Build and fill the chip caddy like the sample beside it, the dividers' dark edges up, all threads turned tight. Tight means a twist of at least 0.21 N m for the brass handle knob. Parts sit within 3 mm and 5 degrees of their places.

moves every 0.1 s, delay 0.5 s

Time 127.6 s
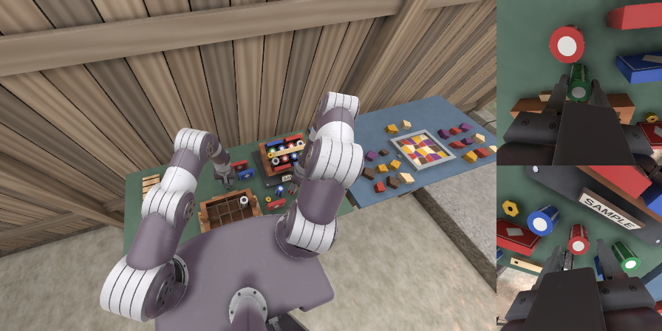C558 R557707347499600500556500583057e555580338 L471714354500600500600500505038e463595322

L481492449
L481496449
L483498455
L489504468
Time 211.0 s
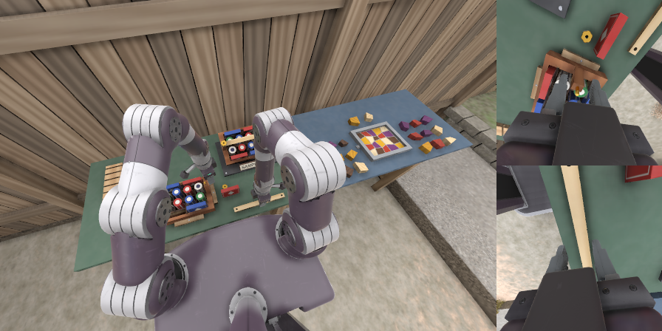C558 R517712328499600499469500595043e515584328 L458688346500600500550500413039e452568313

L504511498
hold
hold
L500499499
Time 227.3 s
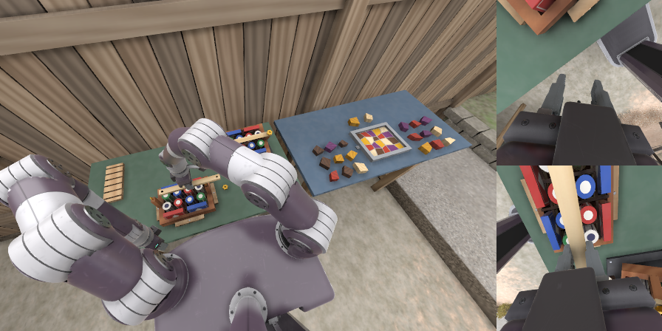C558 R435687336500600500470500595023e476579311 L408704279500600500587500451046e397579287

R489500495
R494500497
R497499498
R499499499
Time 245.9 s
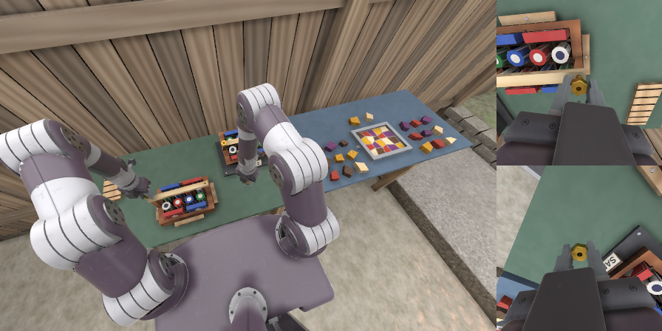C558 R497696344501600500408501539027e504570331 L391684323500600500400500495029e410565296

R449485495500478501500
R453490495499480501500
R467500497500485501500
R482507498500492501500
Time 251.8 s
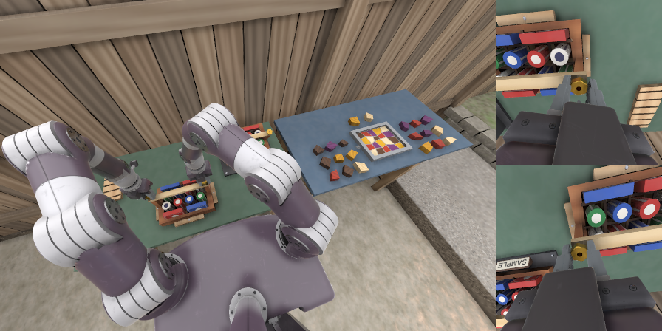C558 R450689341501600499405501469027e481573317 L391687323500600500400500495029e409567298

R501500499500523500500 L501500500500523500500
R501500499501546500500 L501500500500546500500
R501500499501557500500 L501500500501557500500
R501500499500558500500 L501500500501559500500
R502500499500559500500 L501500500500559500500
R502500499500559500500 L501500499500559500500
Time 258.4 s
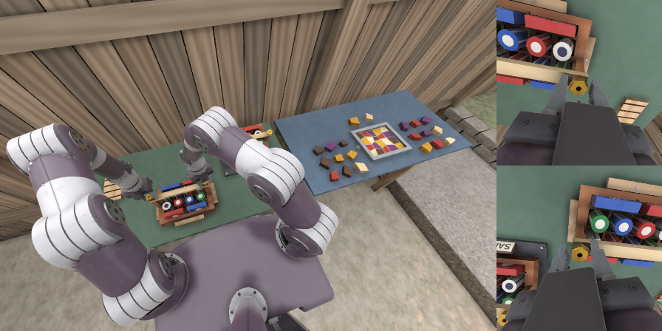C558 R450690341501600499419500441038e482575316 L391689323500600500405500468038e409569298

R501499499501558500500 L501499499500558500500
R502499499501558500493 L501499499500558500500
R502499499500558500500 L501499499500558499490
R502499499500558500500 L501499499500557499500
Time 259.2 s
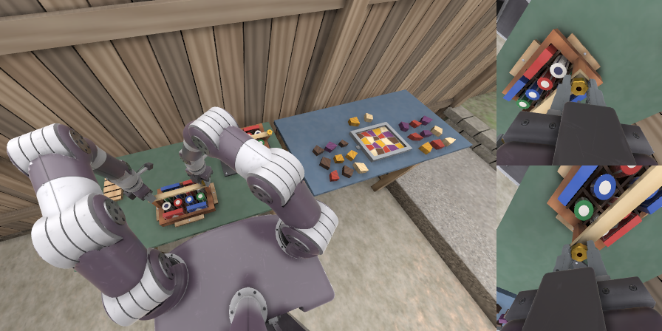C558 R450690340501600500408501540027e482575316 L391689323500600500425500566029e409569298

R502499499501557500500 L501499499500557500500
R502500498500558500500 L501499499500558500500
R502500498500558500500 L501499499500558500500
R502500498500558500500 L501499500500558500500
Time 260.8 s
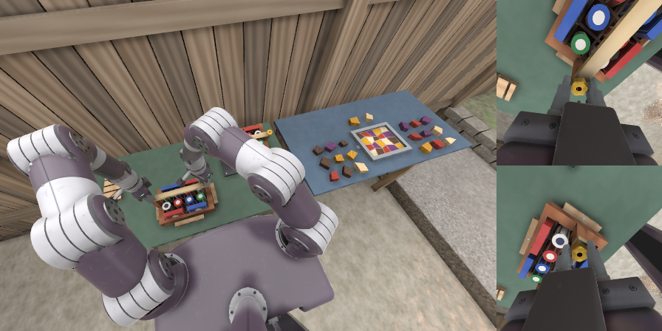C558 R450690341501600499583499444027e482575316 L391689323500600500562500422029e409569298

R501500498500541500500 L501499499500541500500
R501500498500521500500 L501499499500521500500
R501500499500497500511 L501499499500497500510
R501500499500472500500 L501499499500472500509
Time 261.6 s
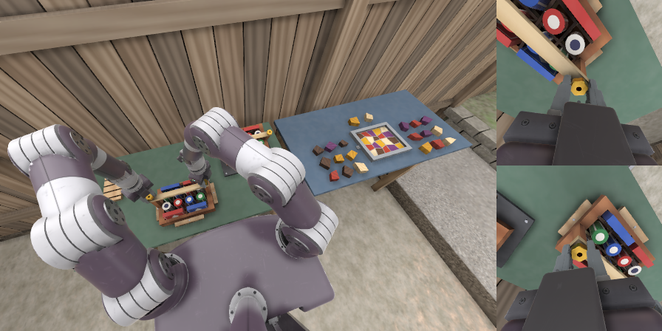C558 R450690340500600499470499405027e482575316 L391689323499600500443500418029e409569298

R501499500500443500500 L501498499500443501500
R502499500500443500500 L501499499500443501500
R502499499500444500500 L501499499500444500500
R501499499499444500500 L501499499500444500500
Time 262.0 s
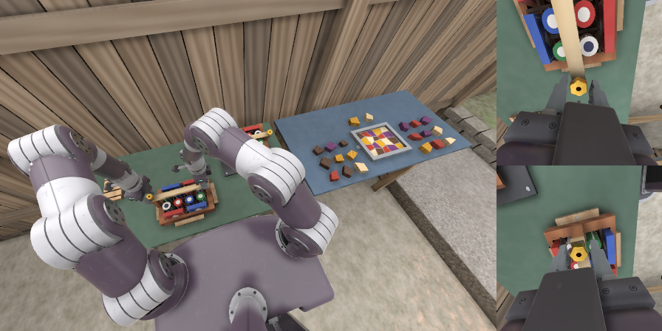C558 R450690340501600499535499406038e482576316 L391689323500600500505500400038e409569298

R501499499499443500500 L501499499500443500500
R501499500500443500500 L502499500500443500500
R502499500500443500500 L502499500500443500500
R502499499500443500500 L501499499500443500500
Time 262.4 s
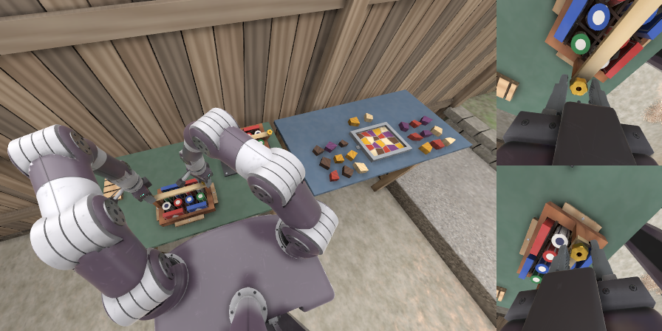C558 R450690341501600500592499461038e482576316 L391689323499600500576501435038e409569298

R501499499500443500500 L501499499500443500500
R501499499500443500500 L501499499500444500500
R501499499500443500500 L502499499500443500500
R502499499500444500500 L502499499500443500500
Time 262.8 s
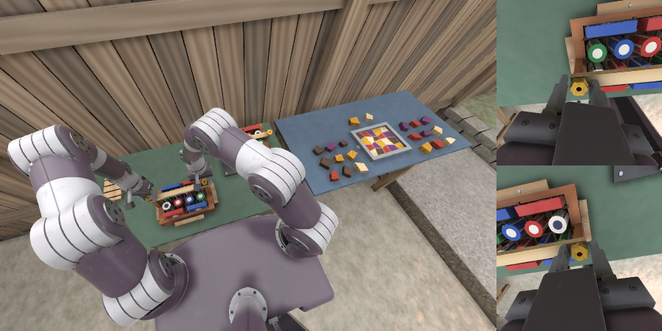C558 R450690341501600500592499540038e482576316 L391689323500600500599500511038e409569298

R501499500500444500500 L502499499500443500500
R501499500500443500500 L501499499500443500500
R501499499500443500500 L501499500500443500500
R502499499500443500500 L501499500500443500500
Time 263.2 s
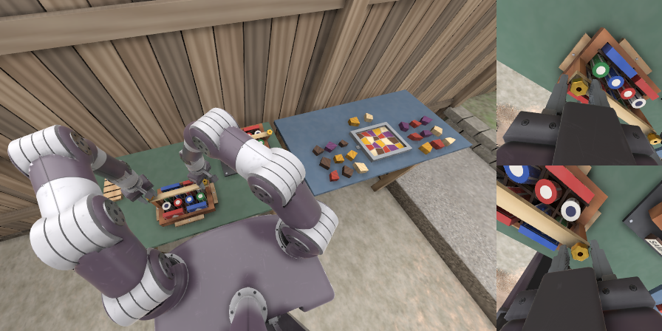C558 R450690340501600500532500595038e482576316 L391689323500600500560500580038e409569298

R502500499500443500500 L501499499500444500500
R501500499500443500500 L501499499500444500500
R501499499500443500500 L501499499500443500500
R501499500500444500500 L501499499499443501500
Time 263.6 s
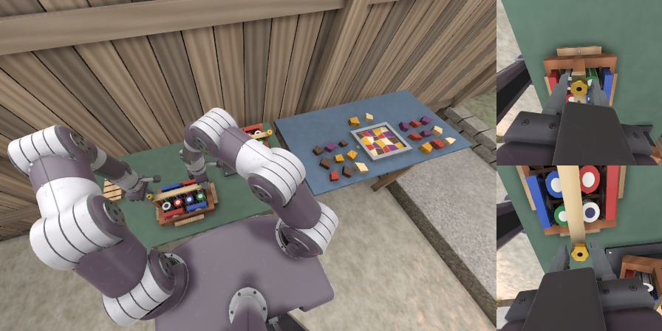C558 R450690341501600500454501589038e482576316 L391689323500600500482500598038e409569298

R502499500500445500500 L502498499499444501500
R502499499500450500500 L502498500500451500500
R501499499500459500500 L502499499500459500500
R501499499500475500500 L501499499500475500500
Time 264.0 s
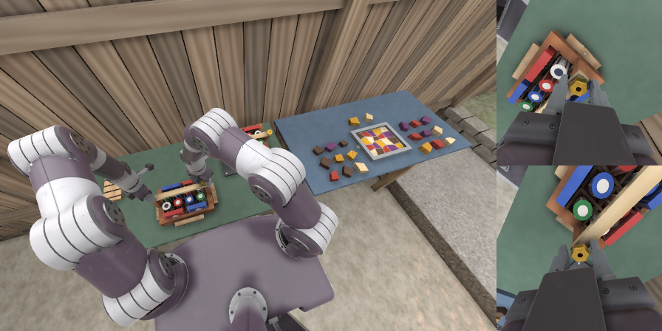C558 R450690340501600500404501526038e482576316 L391689323500600501416500554038e409570297

hold
hold
hold
R501499500500523500484 L501499499500523501484
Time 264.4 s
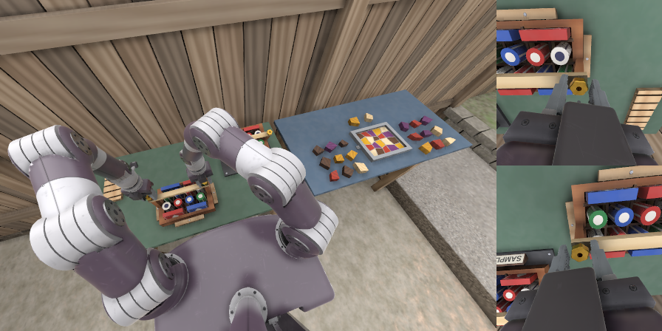C558 R450690340501600500411501453038e482576316 L391689323500600500402500482038e409569297

R501499499500546500500 L501499499500546500500
R501500499500557500500 L501499499500557500500
R501500499500558500500 L501499499501558500500
R502500499500559500500 L501499500501558500500
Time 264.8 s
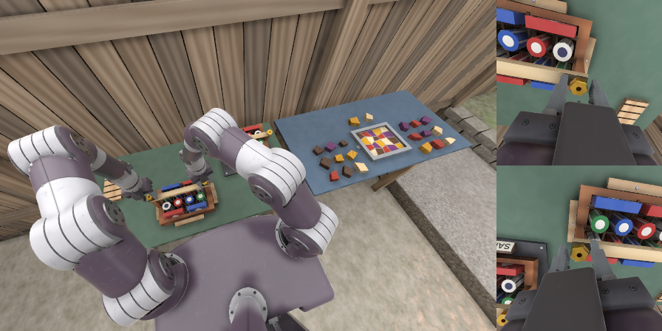C558 R450690340501600500419501441038e482576316 L391689323500600500405500468038e409569297

R502500499501558500493 L501499499500558500490
R502500499501557500500 L501499499500558500500
R502500499500558500500 L501499499500558500500
R502500499500559500500e501502501 L501499499500558500500e497500504
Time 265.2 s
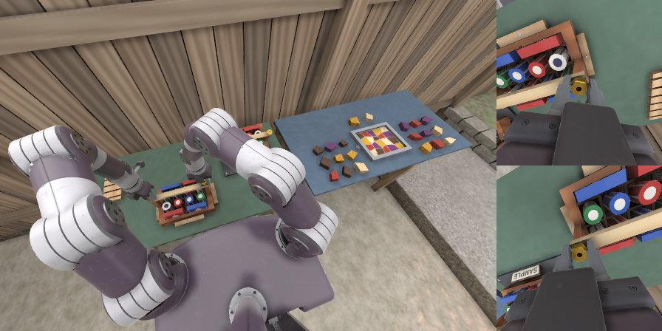C558 R450690340501600499400501499027e482576316 L391689323500600500404500529029e409569298

R502500499500558500500 L501499499500558500500
R502500499500557500500 L501499499500557500500
R502500499500558500500 L501499499500558500500
R503500498500558500500 L501499499500558500500
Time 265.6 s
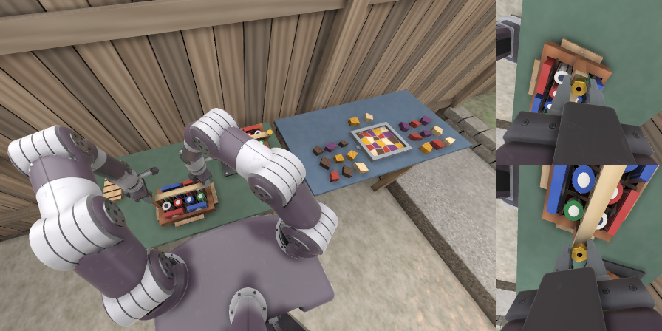C558 R450690341501600500432501573027e482576316 L391689323500600500458500591029e410569297

R503500498500558500500 L501499499500558500500
R502500498500558500500 L501499499500558500500
R502500498500557500500 L501499499500557500500
R502500498500558500500 L501499499500558499500
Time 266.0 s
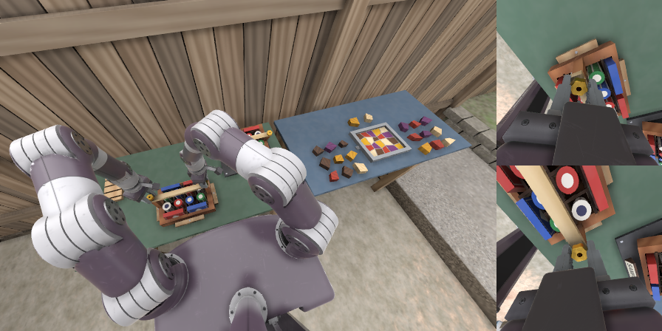C558 R450691341501600499509501600027e482577316 L391690323500600500538500592029e409570298

R502500498500558500500 L501499499500558499500
R502500498500558500500 L501499499500558500500
R502500498500558500500 L501499499500558500500
R502500498500558500500 L501499499500558500500
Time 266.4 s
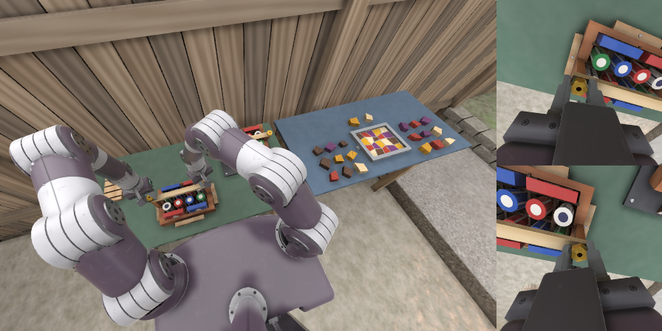C558 R450691341501600499580500560027e482577316 L391690323499600500594500534029e409570298

R502500498500558500500 L501499499500558500500
R501500498500557500500 L501499499500557500500
R501500498500558500500 L501499499500558500500
R501500498500557500500 L501499499500558499500
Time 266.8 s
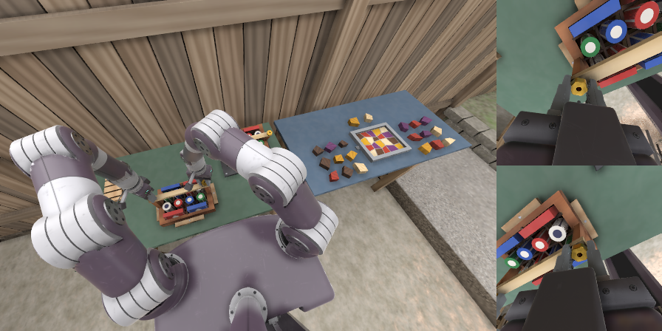C558 R450691341500600499598499482027e482577316 L391690323500600500589500454029e409570298

R501500498500556500500 L501499499500556499500
R501500498500551500500 L501499499501550500500
R501500498500541500500 L501499499501540500500
R501500498500520500500
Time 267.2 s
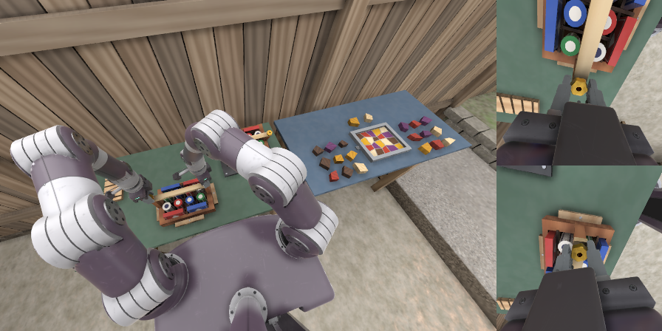C558 R450691341501600499553499415027e482577316 L391690323499600500525500403029e409570298

R501500499500497500511 L501499499500497500510
R501500499500472500500 L501499499500472500509
R501500499500453500500 L501499499500453500500
R500499499500444500500 L501499499500445500500
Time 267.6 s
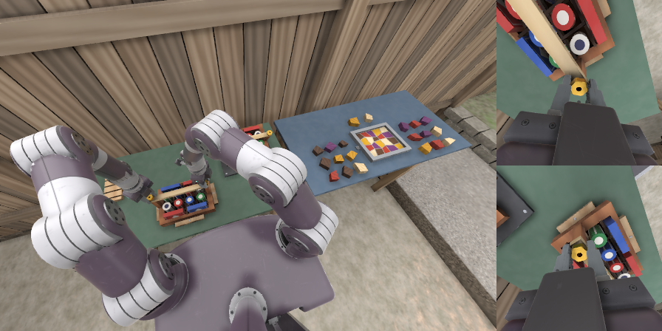C558 R450691341501600499480500402027e482577316 L391690323500600500452500413029e409570298

R501498499500443500500 L501499500500443500500
R501498500500444500500 L502499500500443501500
R502499500500443500500 L502499499499443501500
R501499500500443500500 L502499499500444500500
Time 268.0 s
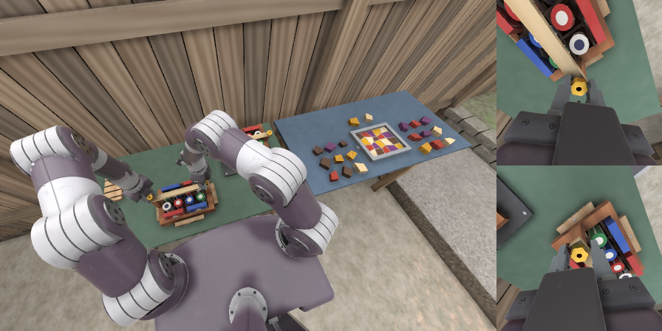C558 R450692340501600499494499400038e482577316 L391690323500600500465500406029e409570298

R501499499499443500500 L501499500500443500500
R501499499499444500500 L501499499500443500500
R501500499500443500500 L501499499500443500500
R502499499500443500500 L501499499500443500500
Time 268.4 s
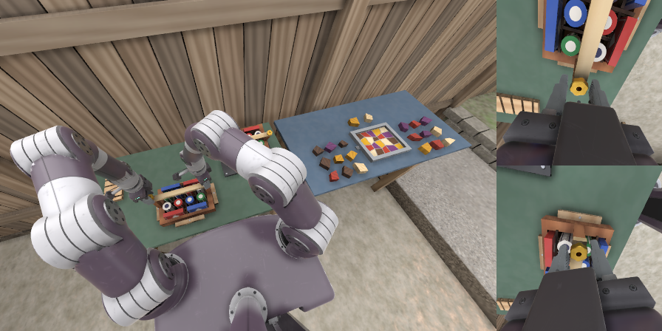C558 R450692341501600500568499427038e482577316 L391690323500600500544501410038e409570298

R502499499500443500500 L501499500500443500500
R501499500500443500500 L501499499500443500500
R501499500500443500500 L502499499500444500500
R501499499500443500500 L502499499499443500500
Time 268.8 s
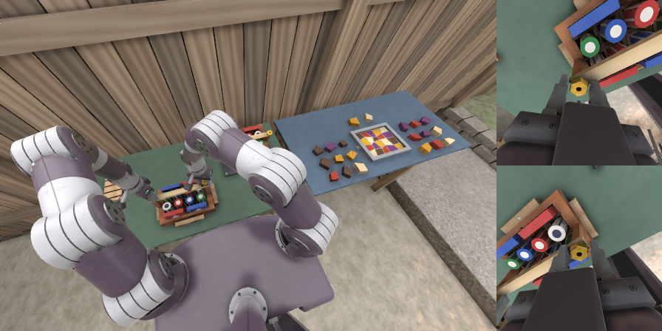C558 R450692341501600499600499500038e482577316 L391690323500600500596500471038e409570298

R501499499499444500500 L501499500499444500500
R501499499499443500500 L501499500500443501500
R501499500500443500500 L501499499500443501500
R502499499500444500500 L501499499500443500500
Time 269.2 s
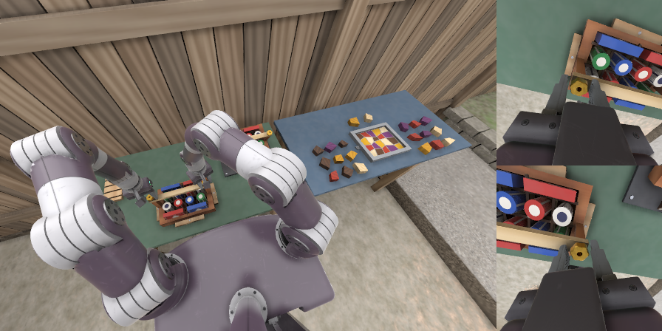C558 R450692341501600500568500574038e482577316 L391690323500600500587500550038e409570298

R502499499500443500500 L501498500500443500500
R501499499500443500500 L501499500500443500500
R501500500500443500500 L502499499500444501500
R501500500500443500500 L502499499500443501500
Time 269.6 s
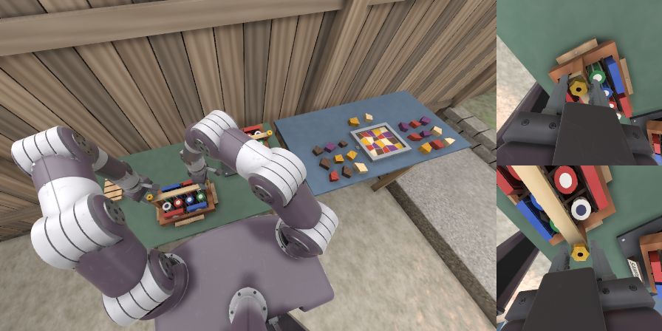C558 R450692340501600499493501600038e482577316 L391691323500600500523500597038e409571298

R502499499500444501500 L501498500500444501500
R502499499500443501500 L501499500500443500500
R501499500500444500500 L501499499500444500500
R501499500500450500500 L501499499500450500500
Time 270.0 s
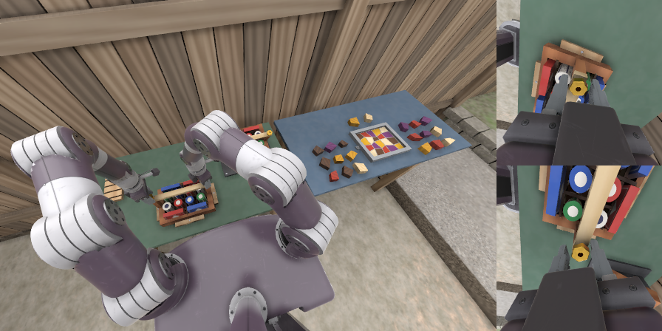C558 R450692340501600499422501563038e482577316 L391691323500600500444500583038e409571298

R501499499500459500500 L501499499500459501500
R501499499500476500500 L501499499500476501500
hold
L502498500500499500500
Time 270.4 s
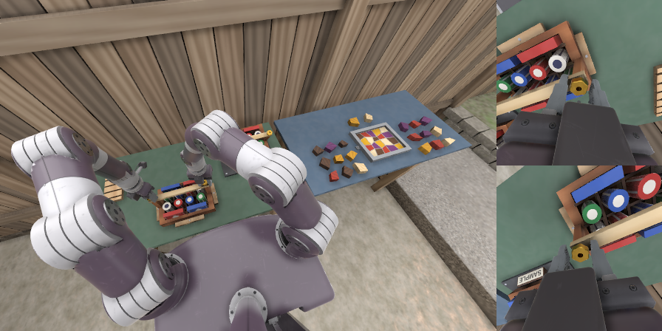C558 R450692340501600500401501487038e482577316 L391691323500600500401500517038e409571298

hold
R502499499500504500484 L501499499500504500484
R502499499500523500500 L501499499500523500500
R501499499500544500500 L501499499500544500500
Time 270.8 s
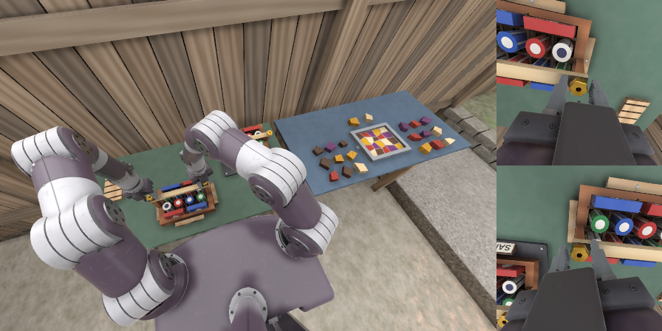C558 R450692340501600500419501441038e482577316 L391691323500600500405500469038e409571298

R501499500500555500500 L501499499500555500500
R501499500501557500492 L501499499500557500500
R502499500501558500500 L501499499500558500500
R502499500501558500500 L501499499500558499490
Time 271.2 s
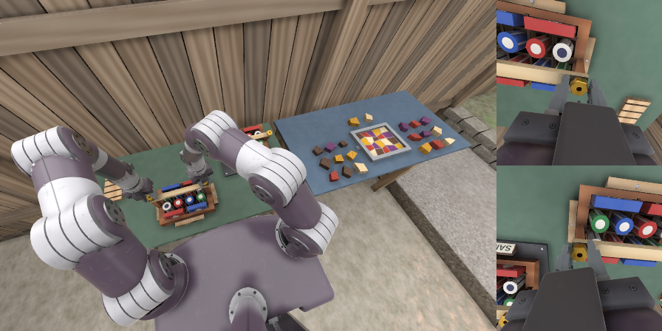C558 R450692340501600499416501446027e482577316 L391690323500600500404500473029e409570298

R502499500500558500500 L501499499500558499500
R502499500500558500500 L501499499500558500500
R503499500500557500504 L501499499500557500500
R503499499501558500500 L501499499500558500500
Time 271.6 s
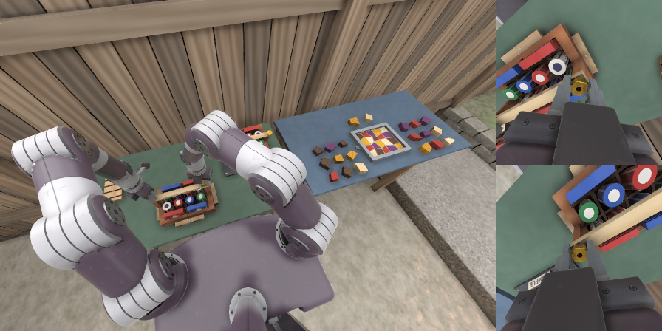C558 R450692340501600499402501520027e482577316 L391690323499600500413500549029e409571298

R503499499501558500500 L501499499500558500500
R503499499500558500500 L501499499500558500500
R503499498500558500500 L501499499500558500500
R503499498500558500500 L501499499500558500500
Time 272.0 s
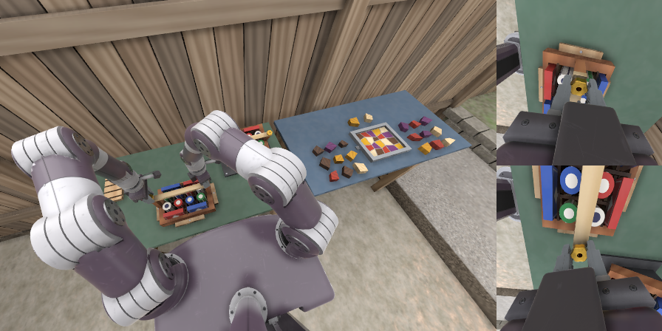C558 R450692341501600499449501586027e482577316 L391690323500600500477500597029e410571298

R503499498500558500500 L501499499500558500500
R503499498500558500500 L501499499500558499500
R503499498500557500500 L501499499500557499500
R502499497500557500500 L501498499501557500500
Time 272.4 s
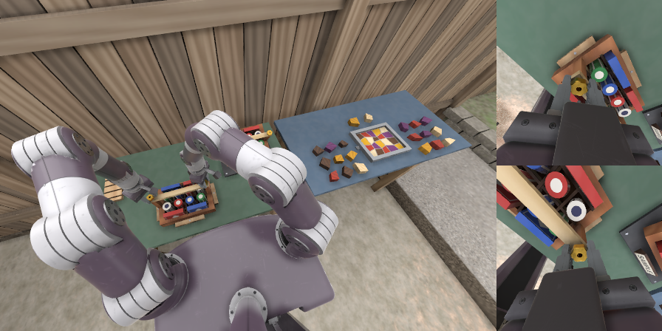C558 R450692341500600500529500596027e483577316 L392691323500600500556500583029e410570298

R502499497500557500500 L501498499501557500500
R502499497500558500500 L501498499500558500500
R502499497500558500500 L501498499500558500500
R501498497500557500500 L501498499500558500500
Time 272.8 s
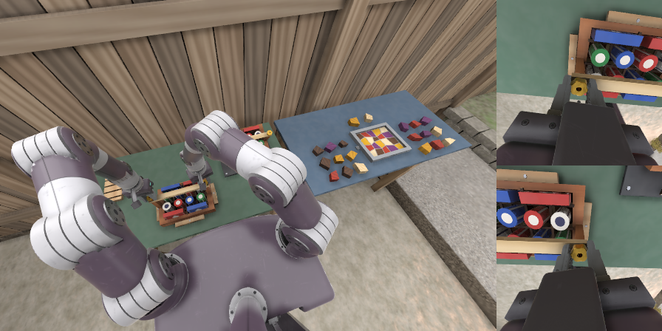C558 R450692341501600500591499542027e482577316 L391691323500600500599500513029e409571298

R501498498500557500500 L501498499500557500500
R501498498500557500500 L501498499500557499500
R501498498500557501500 L501498499500557499500
R501498498500556501500 L501498499501556500500
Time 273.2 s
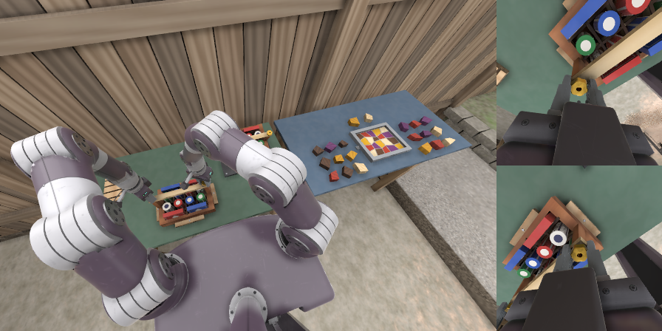C558 R450692340501600500592499462027e482577315 L391691323500600500577500436029e409571297

R501498498500551500500 L501498499501551500500
R501498498500542500500 L501498499500542500500
R501498499500520500500 L501498499500520500500
R501498499500497500511 L501498499500497500510
